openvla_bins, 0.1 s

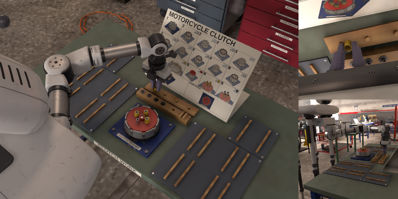R 29 -54 1361, -1 65 76, 79 47 -40, 17. Base. Camera 1026, 0 -65 -76

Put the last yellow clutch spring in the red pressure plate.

128 126 126 128 128 128 0 128 128 128
